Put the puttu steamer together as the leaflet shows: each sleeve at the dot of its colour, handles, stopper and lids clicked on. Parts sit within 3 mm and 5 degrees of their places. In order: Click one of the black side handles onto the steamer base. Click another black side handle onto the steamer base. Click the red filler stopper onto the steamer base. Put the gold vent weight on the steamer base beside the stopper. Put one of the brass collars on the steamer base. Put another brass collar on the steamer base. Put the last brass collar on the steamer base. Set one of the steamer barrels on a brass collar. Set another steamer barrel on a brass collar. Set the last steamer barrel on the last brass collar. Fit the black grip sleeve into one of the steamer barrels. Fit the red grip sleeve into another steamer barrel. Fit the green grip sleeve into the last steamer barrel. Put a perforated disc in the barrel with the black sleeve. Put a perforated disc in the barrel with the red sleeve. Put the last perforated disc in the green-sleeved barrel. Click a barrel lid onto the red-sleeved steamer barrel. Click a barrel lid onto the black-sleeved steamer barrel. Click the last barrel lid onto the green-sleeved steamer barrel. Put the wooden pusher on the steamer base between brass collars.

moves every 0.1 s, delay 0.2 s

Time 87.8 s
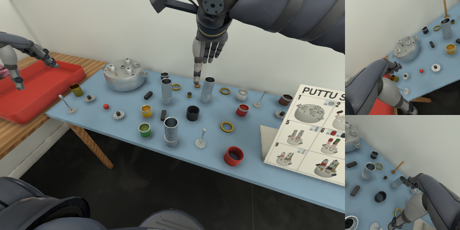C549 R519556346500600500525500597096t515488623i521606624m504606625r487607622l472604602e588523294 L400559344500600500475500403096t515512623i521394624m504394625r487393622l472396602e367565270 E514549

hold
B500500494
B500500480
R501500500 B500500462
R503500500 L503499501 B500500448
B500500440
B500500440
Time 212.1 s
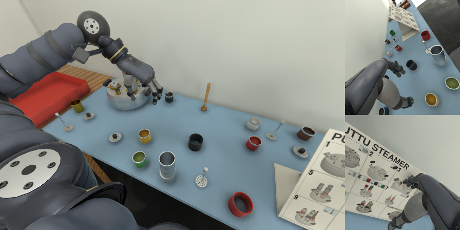C545 R639575257500600500557500582096t515488623i521606624m504606625r487607622l472604602e619552161 L477574343500600500402500521060t515491625i524416625m507416626r490460566l478461559e388551316 E535545

L517510462499519500500
L517511463500519500500
L518513463500519499500
L518514463499518499500
L517516464499518500500e520504522
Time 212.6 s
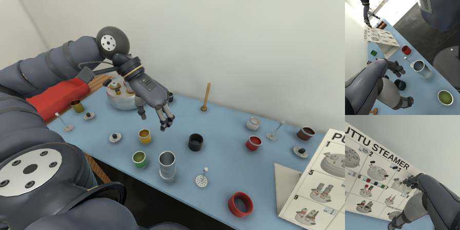C545 R639574257500600500557500582096t515488623i521606624m504606625r487607622l472604602e619552161 L487579323500600500415500553060t515491625i524416625m507416626r490460566l478461559e393553322 E535545

L516517466500517500500e522504522
L513518474500513499500e518504516
L508517483500508500500
L503510492
hold
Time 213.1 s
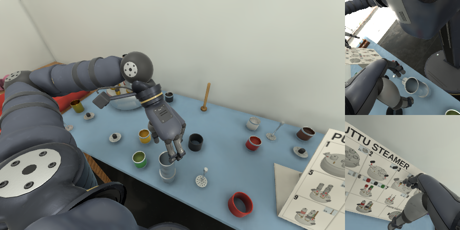C545 R639575257500600500557500582096t515488623i521606624m504606625r487607622l472604602e619552161 L495589306500600500434500575060t515491625i524416625m507416626r490460566l478461559e404556333 E535545

L499500501500500499500
hold
hold
L502508500t500502500i500498500m499498500
L502516501
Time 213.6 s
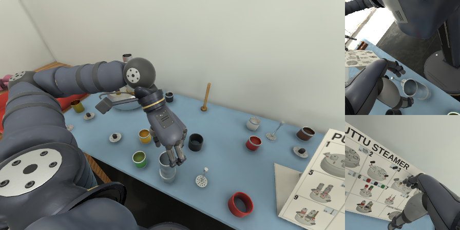C545 R639575257500600500557500582096t515488623i521606624m504606625r487607622l472604602e619552161 L495590305501600500436500577060t515491625i524416625m507416626r490460566l478461559e405556334 E535545

L501520501
L500520500m500499500
L500518499500500500500
L500514500
L500508500
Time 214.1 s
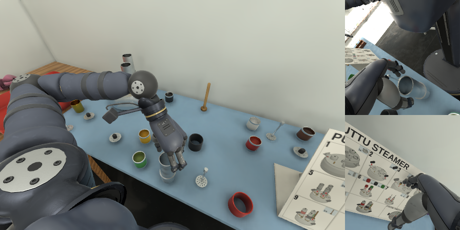C545 R639575257500600500557500582096t515488623i521606624m504606625r487607622l472604602e619552161 L496599305500600500436500577063t515493625i524414625m506414625r490460566l478461559e405558333 E535545

hold
hold
hold
Lt500496500i500505500m500505500
hold
Lt500496500i500505500m500505500
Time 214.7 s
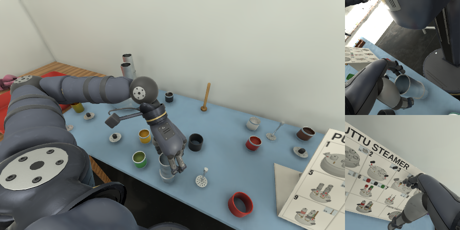C545 R639575257500600500557500582096t515488623i521606624m504606625r487607622l472604602e619552161 L496602305500600500436500576064t515493625i524414625m506414625r490460566l478461559e404559333 E535545

Lt499496500i500505500m500505500
Lt499496500i500505500m500505500
Lt500496500i500505500m500505500
Lt500496500i500505500m500505500
Lt500496500i500505500m500505500
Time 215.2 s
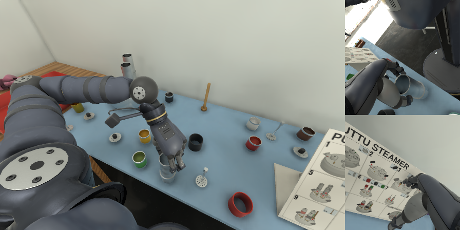C545 R639575257500600500557500582096t515488623i521606624m504606625r487607622l472604602e619552161 L496602305500600500436500576049t515486625i524423625m506423626r490460566l478461559e404559333 E535545

Li499502500m500502500
Lt501488498i499505499m500504498r500500498l501500499
Lt502480496i499508498m500508497r500500497l501500497
Lt502477496i499510498m500510497
L500493500t501477496i499513498m500512497r500500497
L499481501500499500500r500500497l500500498
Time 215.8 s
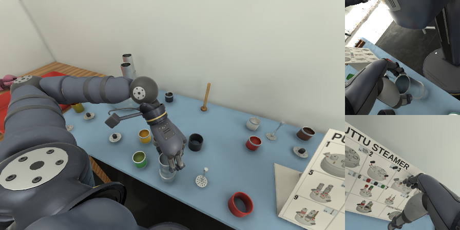C545 R639575257500600500557500582096t515488623i521606624m504606625r487607622l472604602e619552161 L496602305500600500436500576043t515484624i524425625m506425625r490460564l479461557e404559333 E535545

L491472506500496500500l500500498
L478467513500491501500r500500497l500499498
L466467520500487501500
L460471524500484500500t502477495r500500497l500499498
L458476528500482500500
